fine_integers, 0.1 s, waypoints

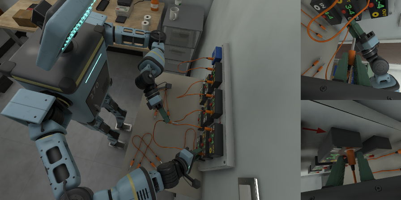R 645 -219 188, 64 59 -48, 2 -64 -76, 25. L 473 -120 269, 65 -63 -42, 0 -55 83, 13. Base. Camera 448 -366 896, -10 46 -88, 98 22 0
64541,-21945,18795,-21525,3471,-7959,2521,47311,-12012,26904,20512,4006,7573,1258,0,0,0

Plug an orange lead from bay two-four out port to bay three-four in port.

64493,-21951,18792,-21538,3470,-7871,2521,47209,-12010,26936,20488,3920,7597,0,-65,-5,-10
